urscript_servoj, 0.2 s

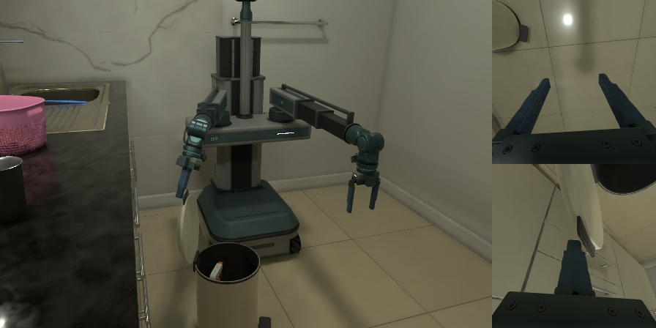R joints 21 45 45 -15 -66 33, 583 -430 612, 30 -36 -88, 77 64 0, 0. L joints 0 162 180 0 -90 0, 793 170 583, 0 0 -100, 0 100 0, 80. Torso joints 333. Camera 1754 -562 1188, -89 28 -37, 30 95 2
servoj([0.3596, 0.045, 0.045, -0.2597, -1.1448, 0.5798]) # right
rq_move(255) # right
servoj([-0.0003, 0.162, 0.180, -0.0005, -1.5714, 0.0002]) # left
rq_move(0) # left
set_torso([0.333])

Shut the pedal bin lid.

servoj([0.3349, 0.052, 0.052, -0.2329, -1.2039, 0.5907]) # right
